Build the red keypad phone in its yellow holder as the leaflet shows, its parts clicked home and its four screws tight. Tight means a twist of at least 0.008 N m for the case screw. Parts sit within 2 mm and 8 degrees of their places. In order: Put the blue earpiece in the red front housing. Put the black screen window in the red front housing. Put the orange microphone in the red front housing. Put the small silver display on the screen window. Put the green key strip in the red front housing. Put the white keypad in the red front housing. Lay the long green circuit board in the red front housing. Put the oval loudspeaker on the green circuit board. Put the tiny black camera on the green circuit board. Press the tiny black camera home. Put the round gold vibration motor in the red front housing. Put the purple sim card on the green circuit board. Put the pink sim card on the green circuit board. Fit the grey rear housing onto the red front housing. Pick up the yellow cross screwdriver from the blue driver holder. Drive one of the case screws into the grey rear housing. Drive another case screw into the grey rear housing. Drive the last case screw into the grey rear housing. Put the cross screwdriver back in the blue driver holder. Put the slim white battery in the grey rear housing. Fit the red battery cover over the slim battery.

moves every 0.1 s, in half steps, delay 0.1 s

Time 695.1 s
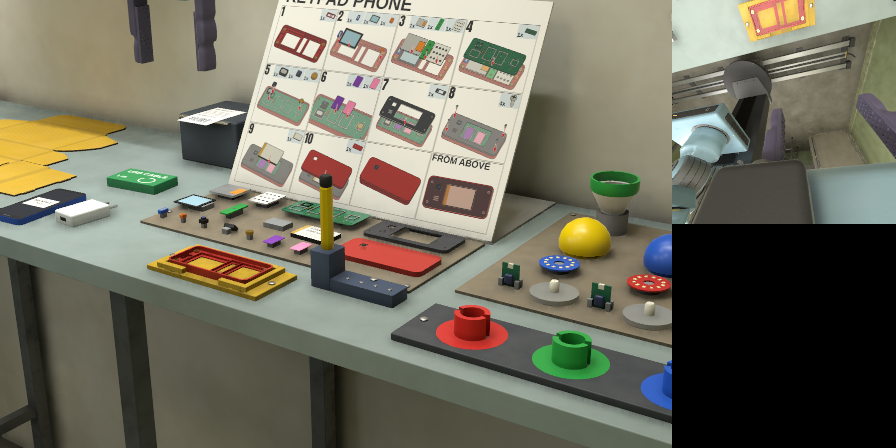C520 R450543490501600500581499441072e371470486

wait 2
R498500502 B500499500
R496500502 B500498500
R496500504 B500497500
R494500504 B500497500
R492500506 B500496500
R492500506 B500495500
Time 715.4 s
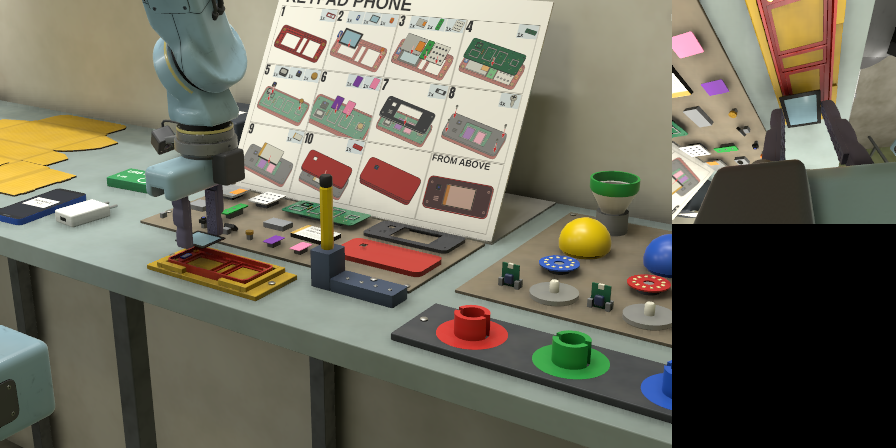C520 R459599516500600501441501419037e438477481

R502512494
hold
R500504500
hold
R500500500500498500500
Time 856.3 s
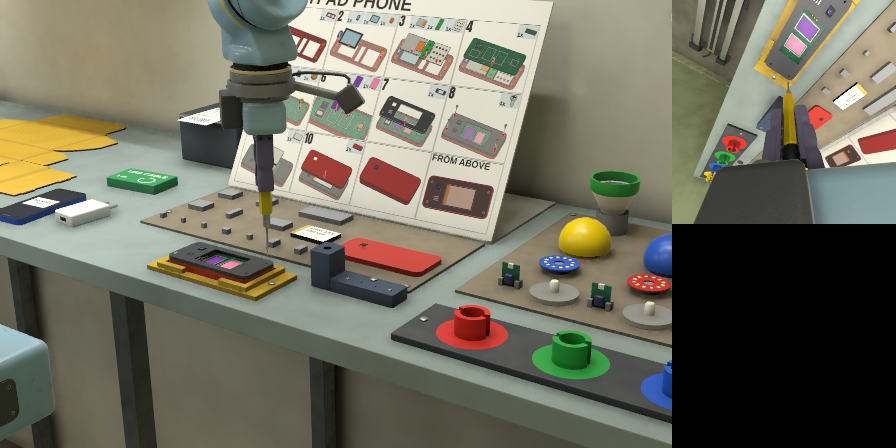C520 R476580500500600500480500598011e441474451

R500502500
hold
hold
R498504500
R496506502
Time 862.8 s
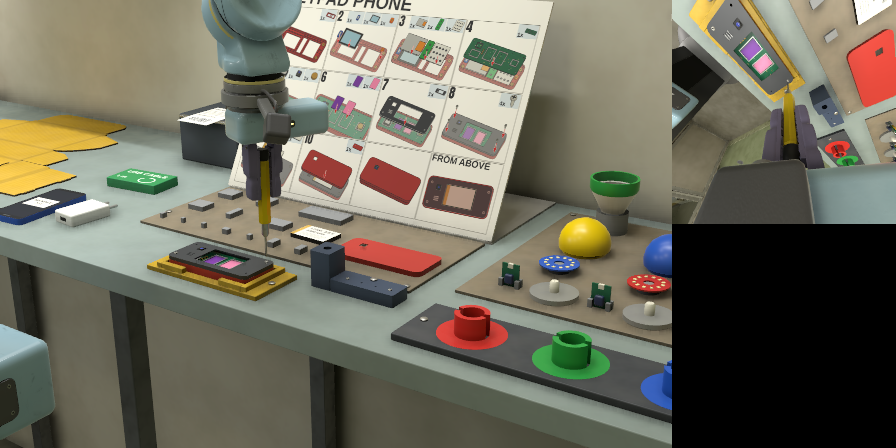C520 R474582501500600500581500559011e435471462

R506500496502388500500
R506500498500388502500
R504500500500414502500
R502500500500442500500
R502500500500470500500
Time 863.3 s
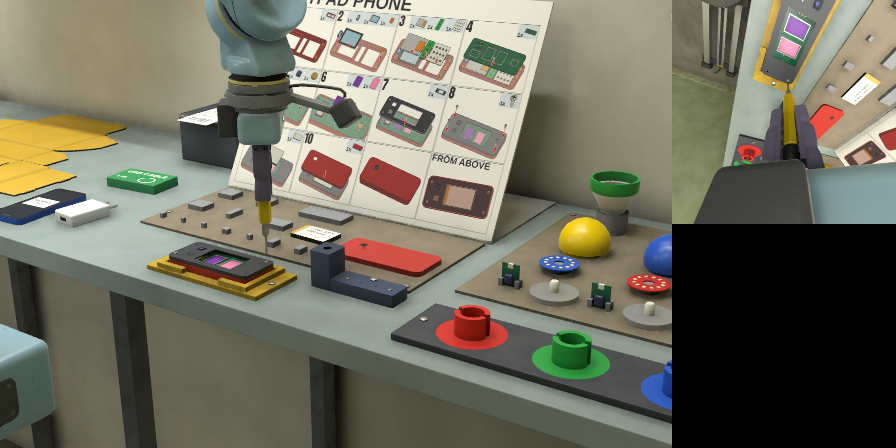C520 R476582500500600500494500600011e441473455

R500500500500488500500
hold
R500500500500498500500
hold
hold
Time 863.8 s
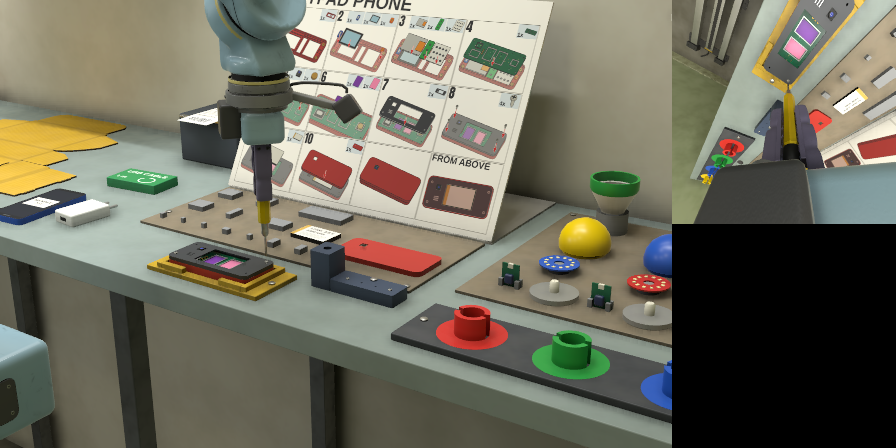C520 R476582500500600500479500598011e441474454

R498504500
R500510500
R500512500
R500510500
hold
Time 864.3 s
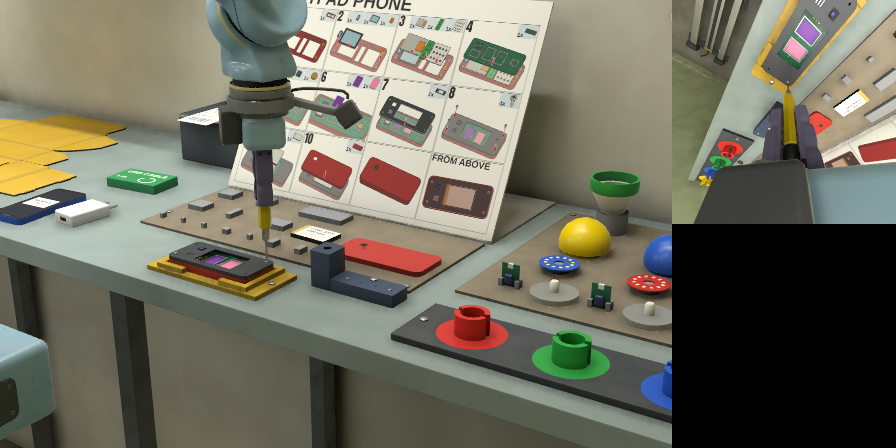C520 R476584500500600500479500598011e442474454

R500506500500508500500
R498506500500550500500
R494506500500594500500
R494506502500614500500
R494506502498616500500
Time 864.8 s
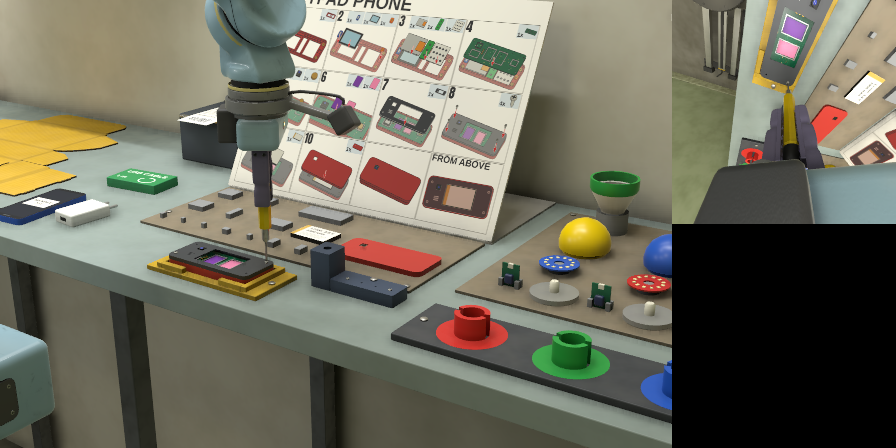C520 R475584500500600500525500597011e439473458

R494506504498620500500
R494506506498618498500
R496506506498618498500
R498506506498618500500
R500506506500618500500
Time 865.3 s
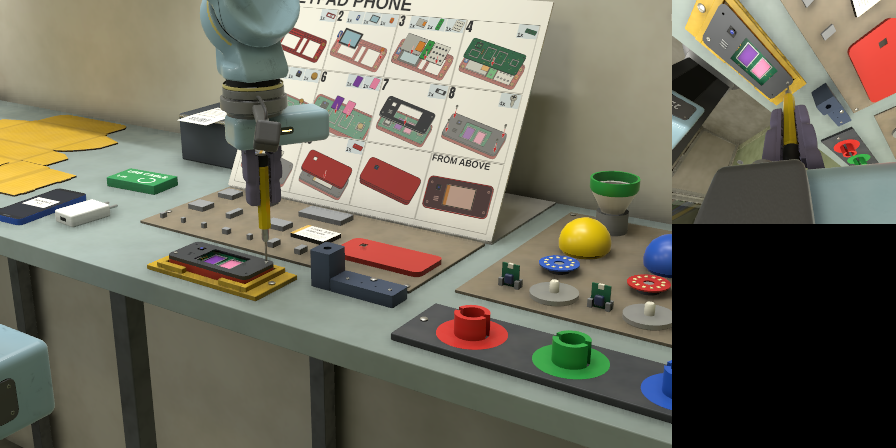C520 R474584501501600500595499532011e434471466

R502508508500618500500
R502508508498618500500
R504508506498620500500
R504508506500620500500
R506508504500618500500
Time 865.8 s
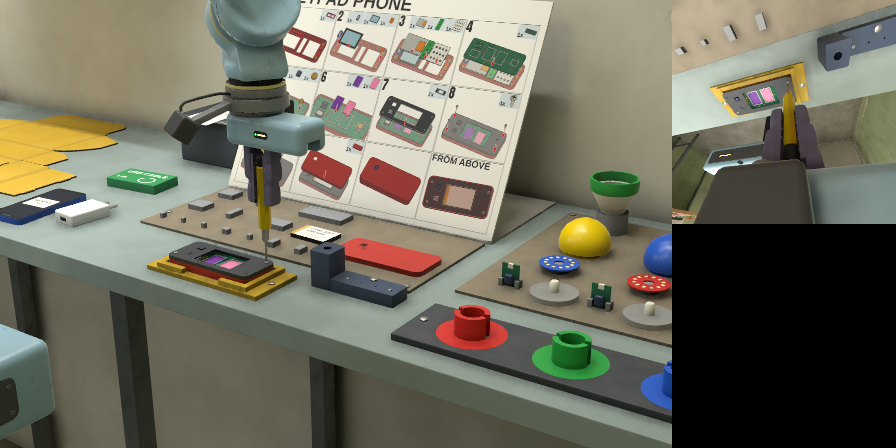C520 R475584503500600499571499429011e430471475

R506508504500620500500
R506508502500618500500
R506508500500618500500
R506508500500622500500
R506506498500620500500
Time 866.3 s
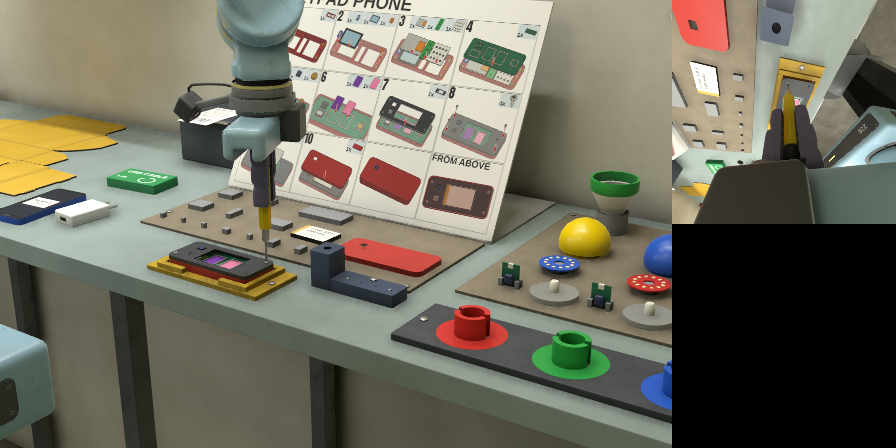C520 R476584503500600500469500405011e426472483

R504506496500618500500
R504506496500620498500e489510530
R502506496498618498500
R502506496500620500500
R500504496500612498500
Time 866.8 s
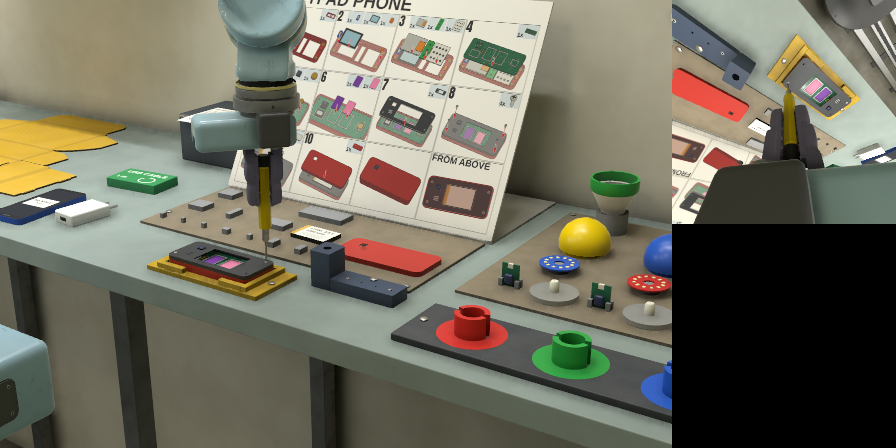C520 R477584502500600499401500485011e422474491

R500496498500570498500
R500490500500518498500
R502490502502458500500
R502494504502410500500
R502500506500390500500
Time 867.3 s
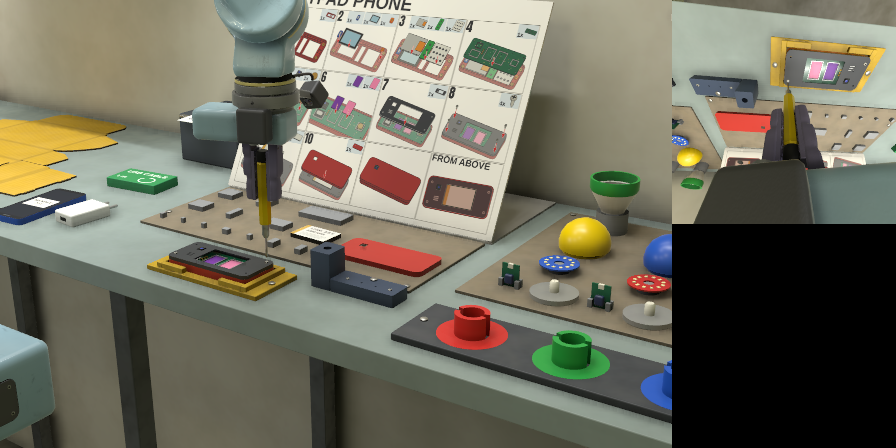C520 R477583501500600500403500524011e420474494

R498500506500388502500
R496500506500388502500
R496500504500390500500
R496500504502388500500
R494500504502386502500
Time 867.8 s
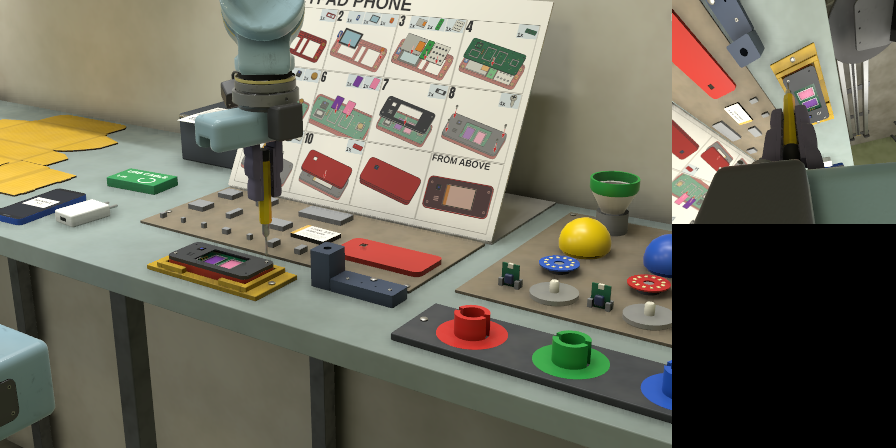C520 R477582503500600500431500427011e424472486

R494500502500386502500
R494500502500388500500
R494500500502386500500
R494500496502386500500
R494500496500388500500
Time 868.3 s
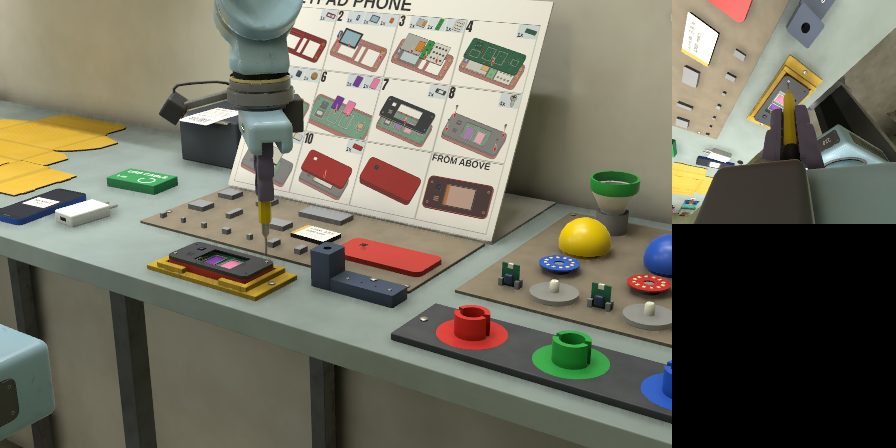C520 R475582503500600500531500405011e427471478

R496500496500388500500
R496500496502388500500
R498500494502386502500
R498500492500384502500
R500500494500386500500
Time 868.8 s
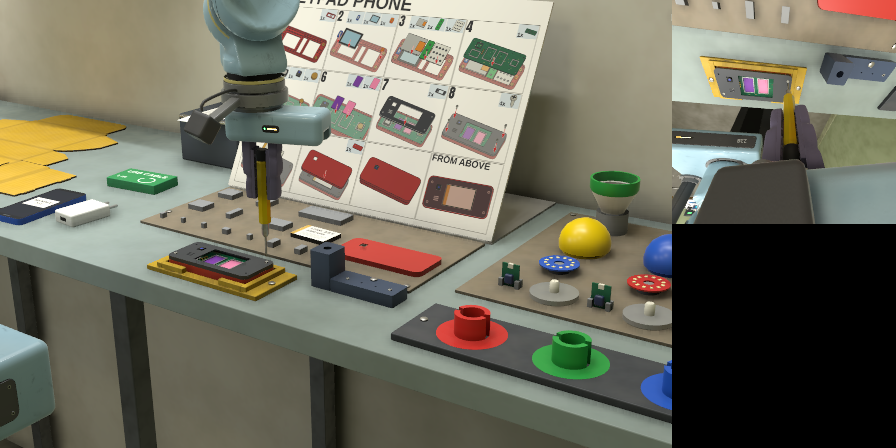C520 R474582502500600500598500481011e431470470

R500500494502388500500
R502500494502386502500
R504500494500388502500e523508463
R506500496500386500500
R506500498502386500500
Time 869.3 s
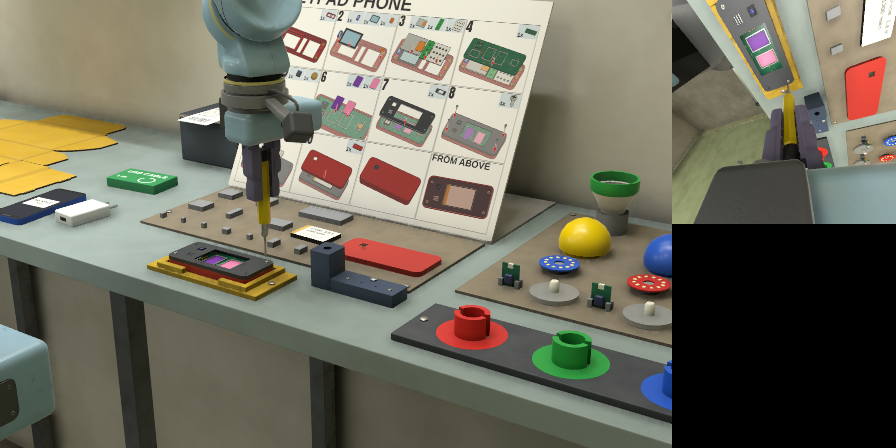C520 R474582501500600500564500577011e435471462

R506500500502392502500
R504500498500416502500
R504500498500446500500
R502500500500472500500
hold
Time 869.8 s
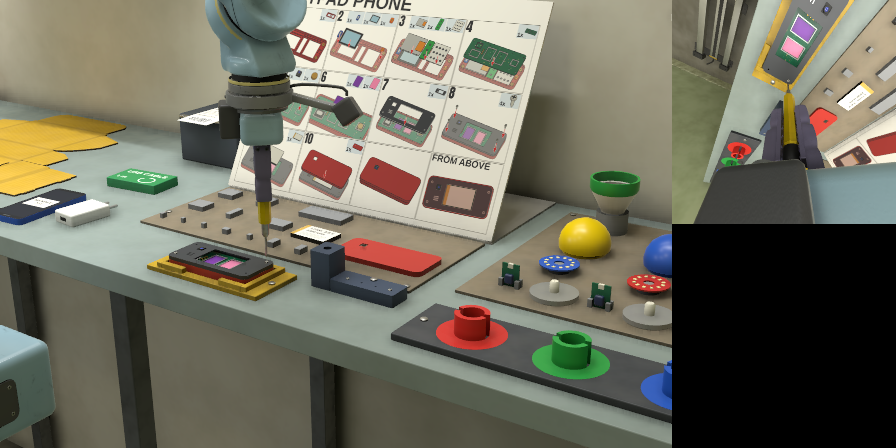C520 R476582500500600500485500599011e440473455

R500500502500498500500
R498500500500498500500
hold
R500500500
hold
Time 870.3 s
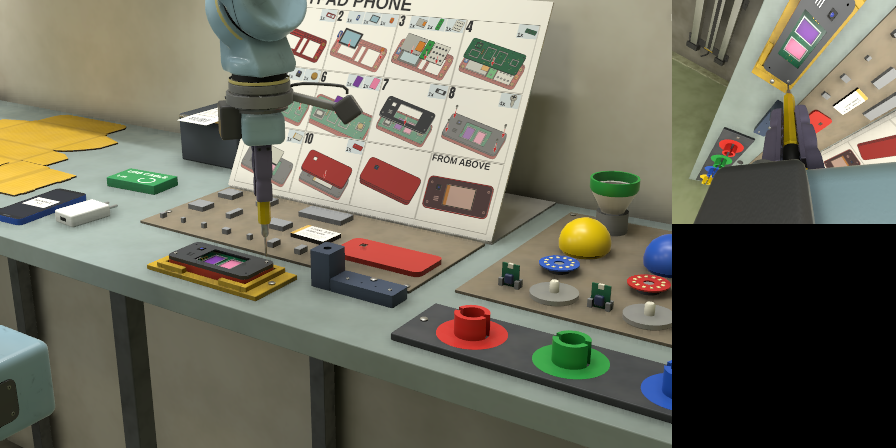C520 R476582500500600500479500598011e440474455

R500504500
R500510500
R500512500
R500510500
R500506500
R500506500500508500500
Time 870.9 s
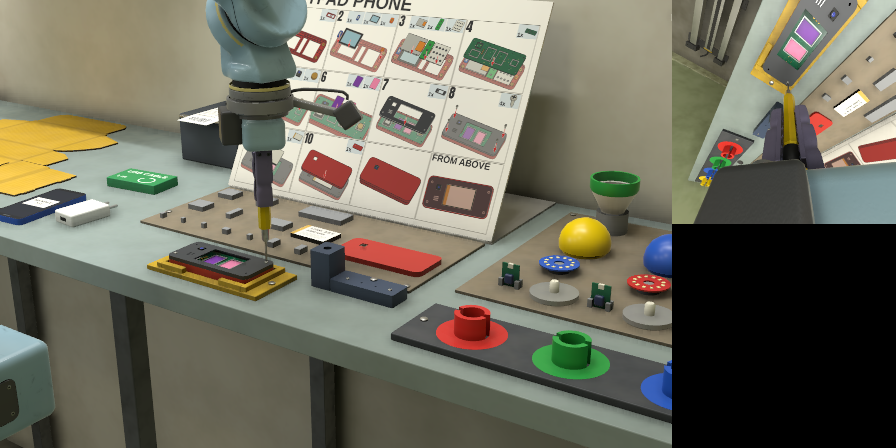C520 R476584500500600500479500598011e442474455

R496506500500550500500
R494506500500594500500
R494506502498616500500
R494506502498618500500
R494506504500620500500
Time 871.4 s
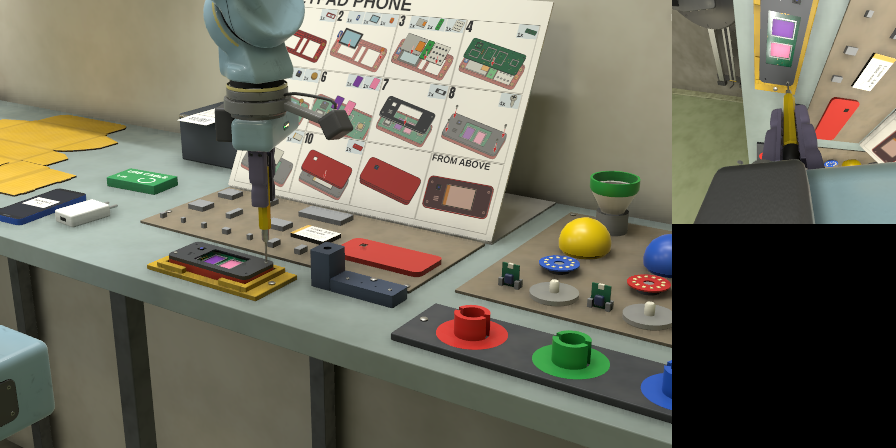C520 R475584500500600500535500594011e438473460

R494506504500618498500
R496506506498620500500
R498506508498622500500
R500506508498620500500
R500506506498618500500
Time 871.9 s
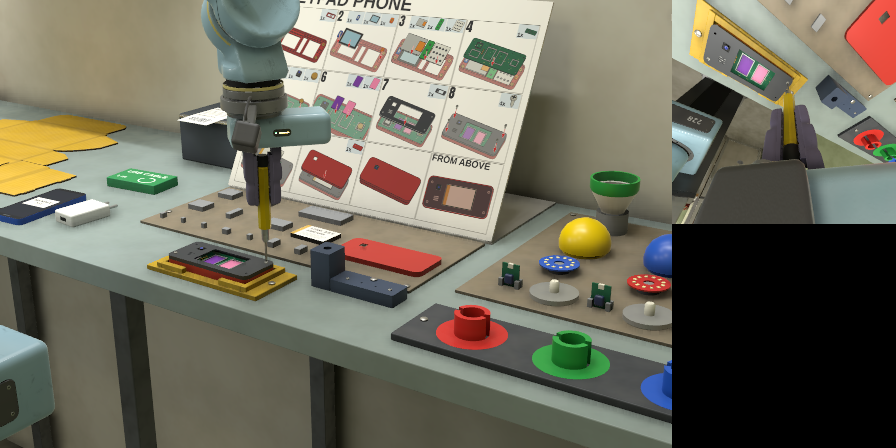C520 R474584502500600500600500499011e432471470

R502506506500620500500
R504506506500620500500
R504508506500618500500
R506508504500618500500
R506506502500620500500
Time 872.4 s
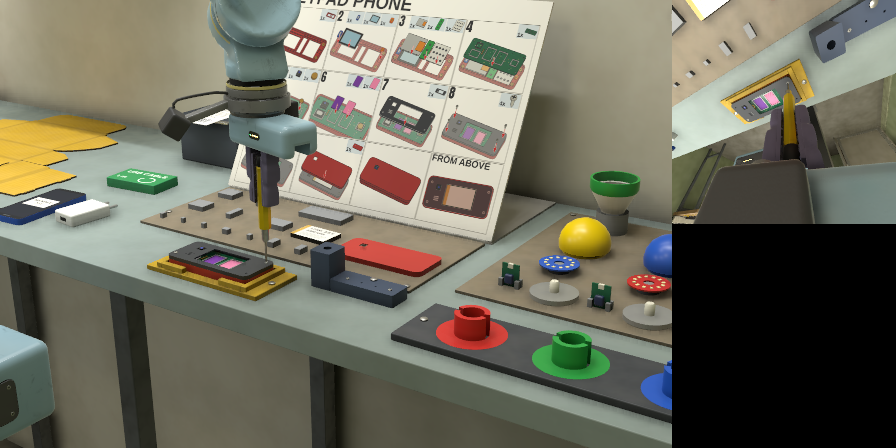C520 R475584503500600500554500416011e429471477

R506506502500620500500
R506508500500620500500
R506506500500618500500
R506506498500620500500
R506506496500618500500
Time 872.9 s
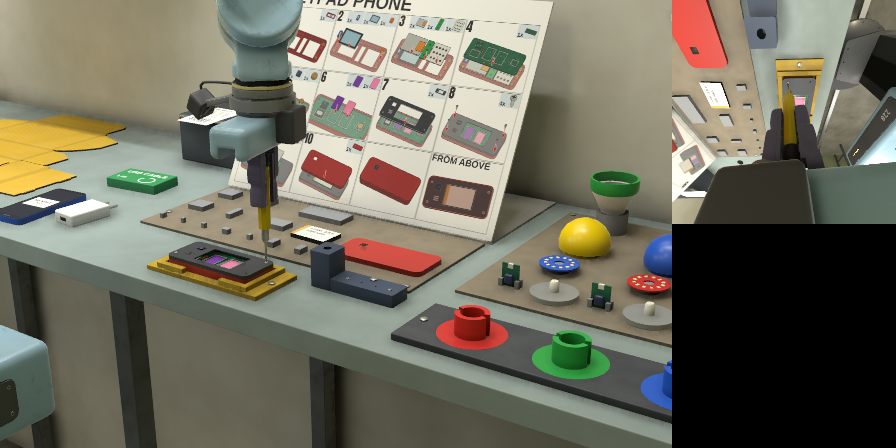C520 R476584503500600500449500414011e425472485

R504506496500620500500
R502506496500622500500
R500506496500620498500
R500504496500610498500
R500496498500568500500
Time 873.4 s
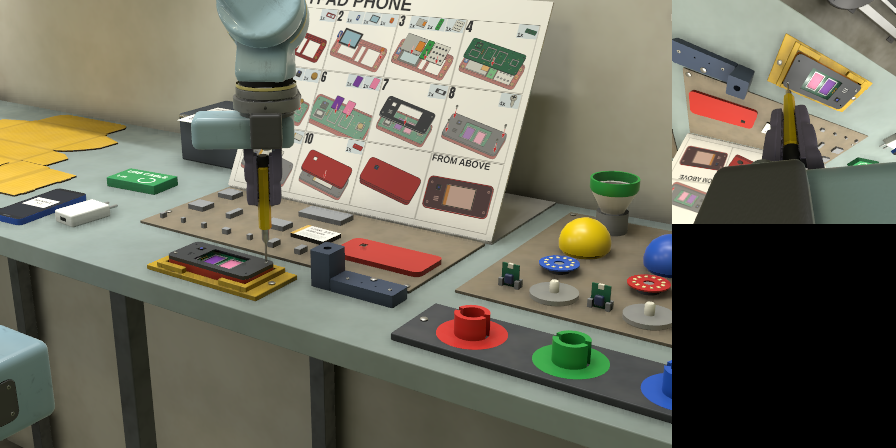C520 R477584501500600500400500508011e420475495

R502490500500520500500
R502490502502458500500
R500496504502410500500
R500498504500390500500
R500500506500390500500
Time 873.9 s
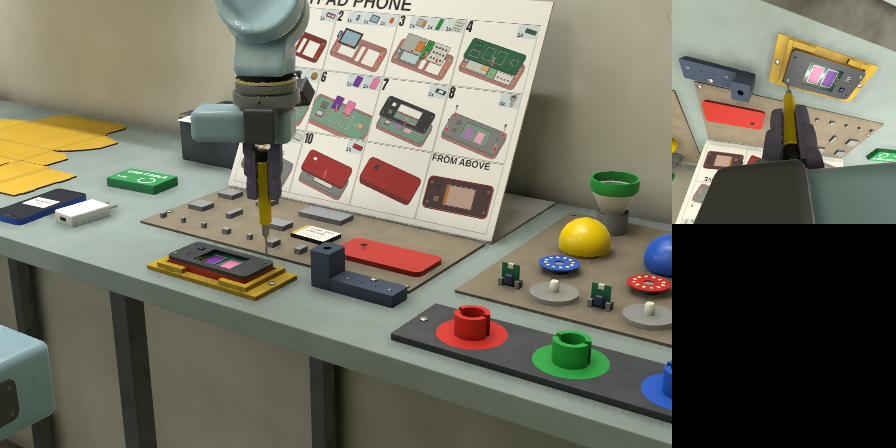C520 R477583502500600500400500503011e420474494

R498500508500388500500
R496500506500386502500
R494500504500386502500
R496500502502386502500
R494500500502388500500
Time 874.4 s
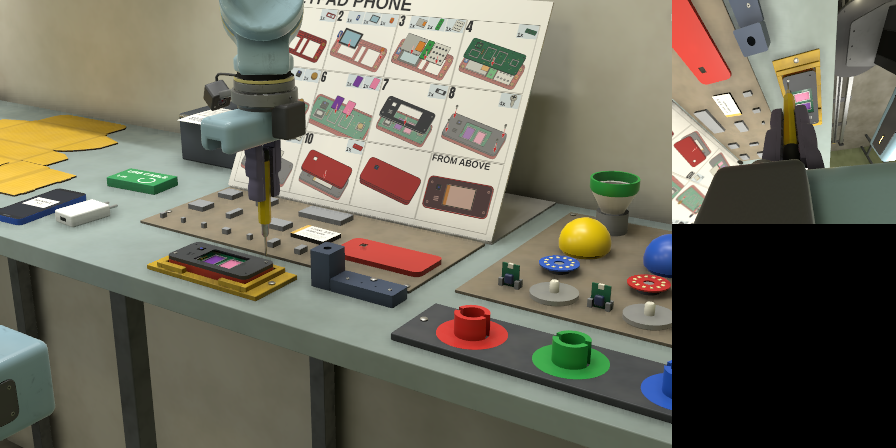C520 R477583503500600500458500409011e425471484

R494500500502386500500
R494500500500386500500
R494500498500386500500
R494500498500386500500
R496500496502388502500
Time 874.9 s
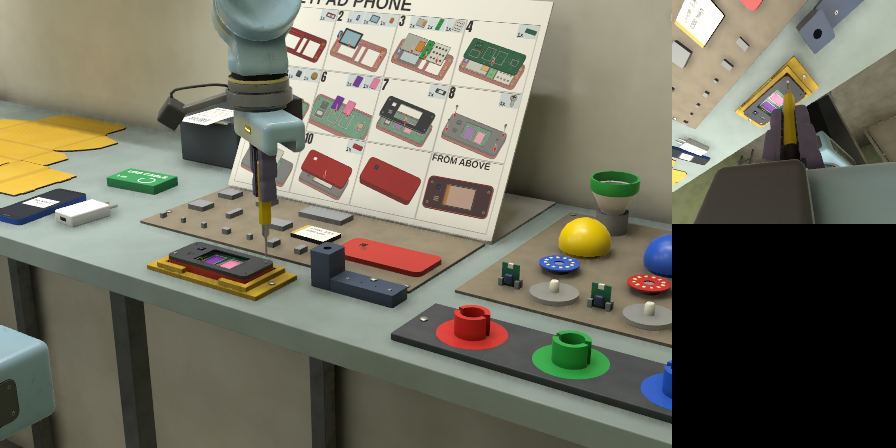C520 R475583503500600500550500414011e427470477

R496500494502388502500
R496500494502388500500
R498500494500386500500
R500500494500386500500
R502500494502386502500
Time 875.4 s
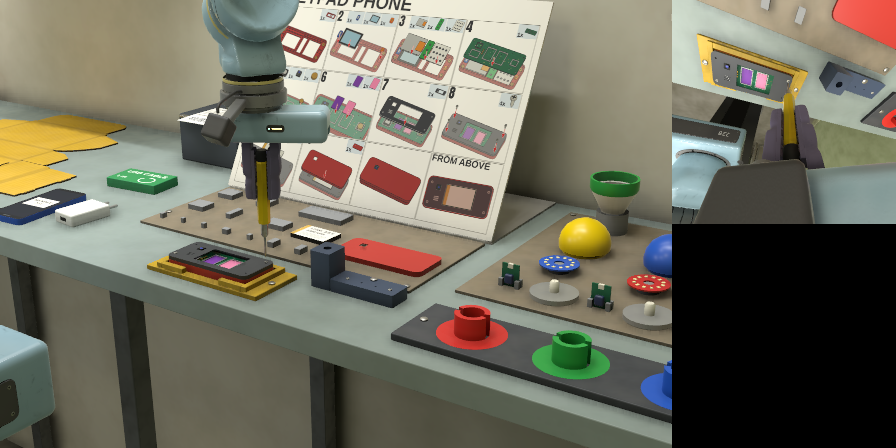C520 R474582502500600500600500502011e431470470

R502498494502386502500
R504500494502386500500
R504500496502388500500
R506500498500386502500
R506500498500392502500
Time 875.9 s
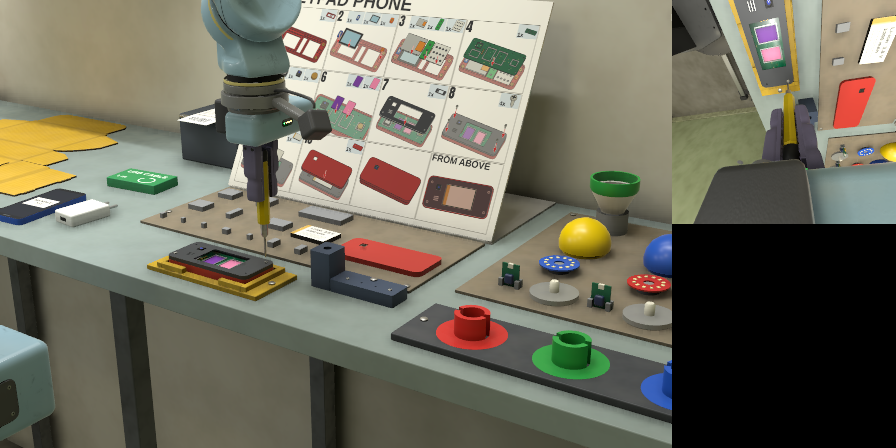C520 R475582500500600500546500589011e435471462

R504500498500418500500
R504500500502446500500e515506480
R502502500500472500500
R502502498500490500500
R498500500500496500500
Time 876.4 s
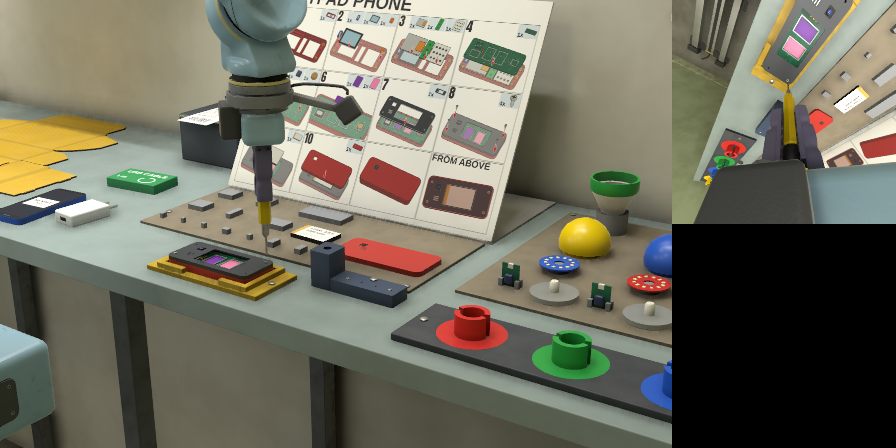C520 R476582500500600500481500598011e440473456

hold
hold
R500504502
R500508502
R500510500
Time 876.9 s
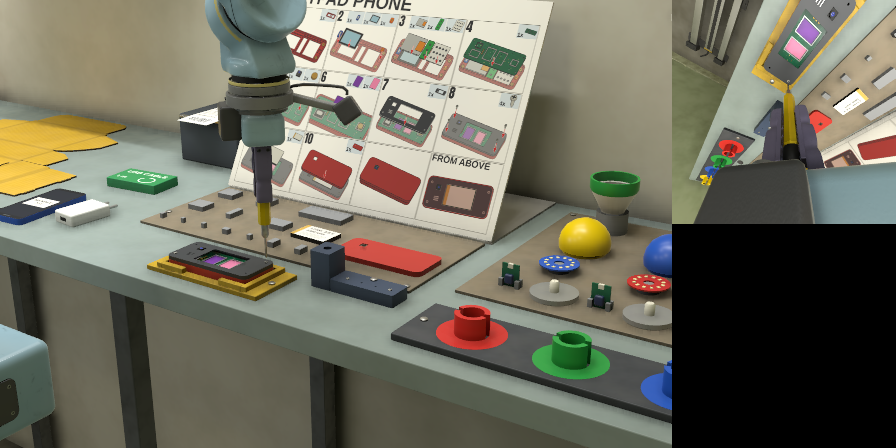C520 R476583500500600500479500598011e440473457

R498510500
hold
R500506500500508500500
R498506500500548502500
R494506500500594500500
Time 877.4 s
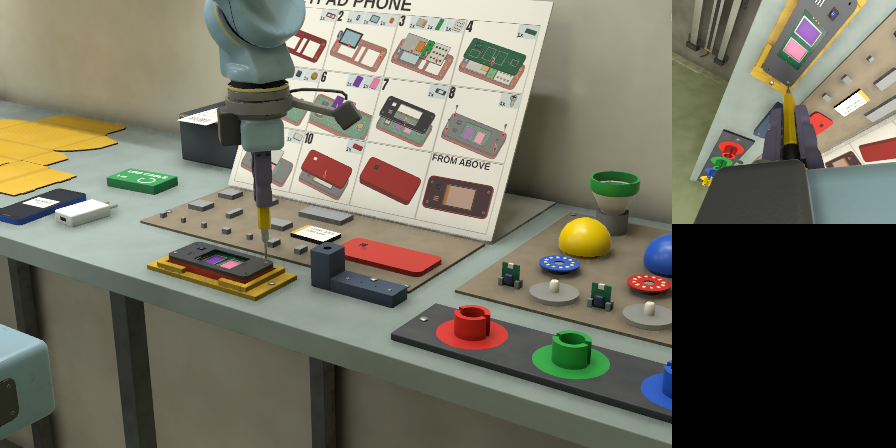C520 R476584500501600500482500598011e440473457

R492506502498614500500
R494506504498620500500
R494506504500618500500
R494506504500620500500
R496506506498618500500
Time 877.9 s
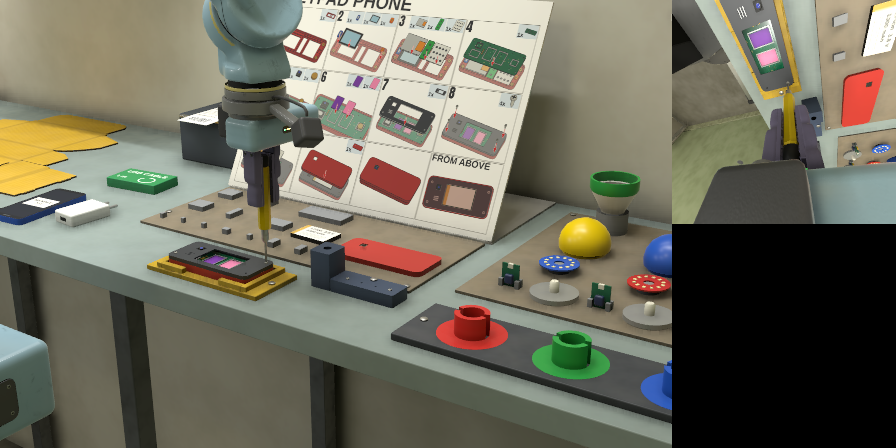C520 R474584501500600500572500569011e435471464

R498506508498620500500
R500506508498622500500
R500506506500620500500
R502506506500618500500
R504506506498618500500
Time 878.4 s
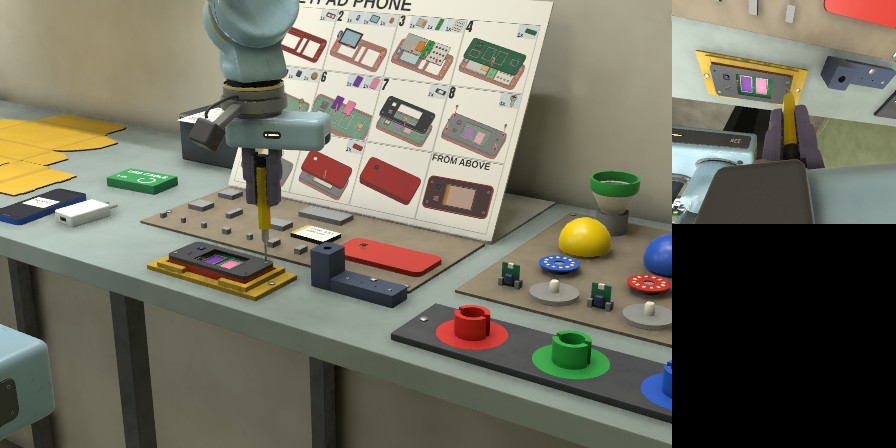C520 R474584502500600500594500466011e430471473

R504508506498620500500
R506506504500620500500
R506506502500620500500
R506508502500618500500
R506506500500618500500
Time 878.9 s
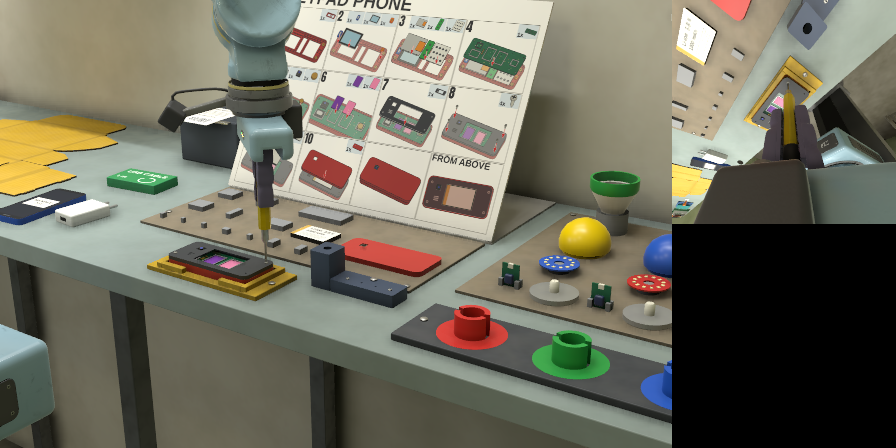C520 R476584503500600500502500400011e426472483

R506506498500620500500
R506506498500622500500
R504506498500620500500
R504506496500620500500
R502506496500622500500
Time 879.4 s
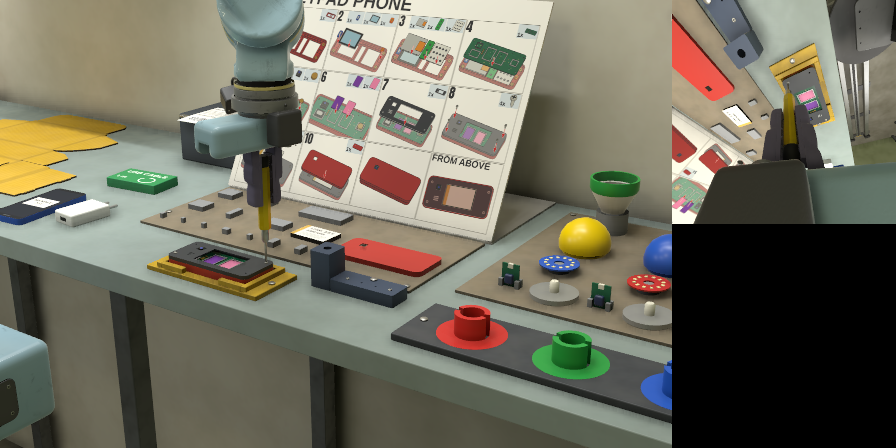C520 R477584502500600500417500443011e423473491

R500506494500622498500
R500504496500610498500
R500496498500568500500
R502488500500518500500
R502490502502458500500
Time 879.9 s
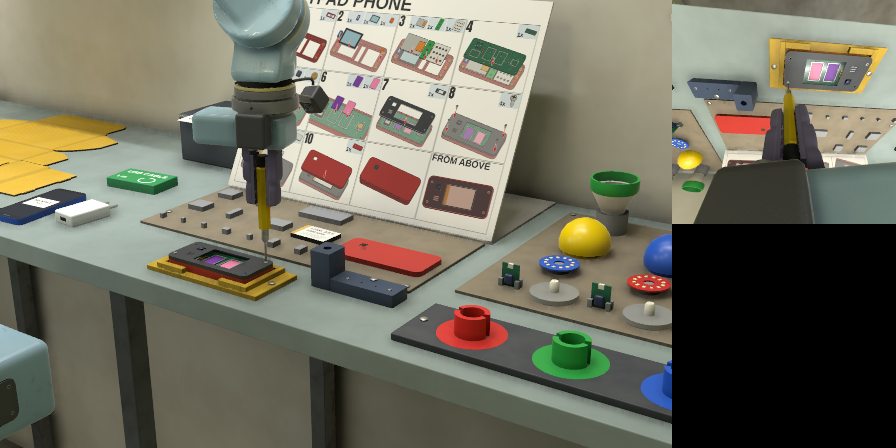C520 R477584501500600500406500535011e418476500

R500496504502410500500
R500500506500390500500
R498500506500388500500
R498500506500388502500
R498500506500386502500
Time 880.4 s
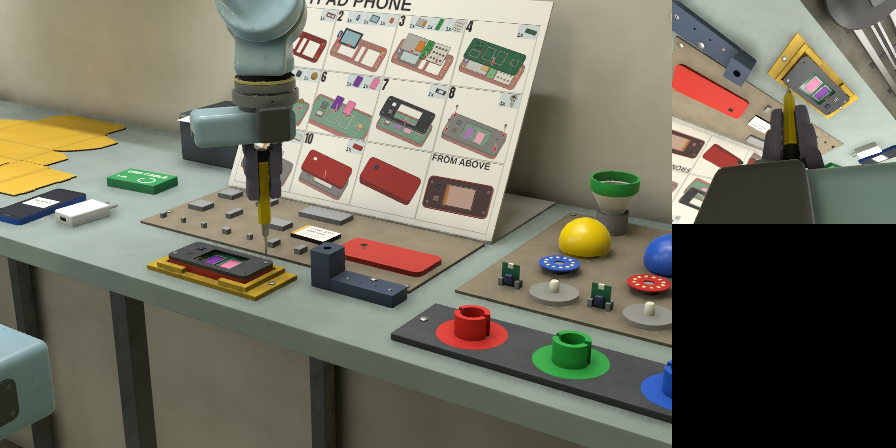C520 R477583502500600500407500463011e421473492

R496500504500388500500
R494500502502390500500
R494500502502386502500
R494500502500386500500
R494500500500388500500
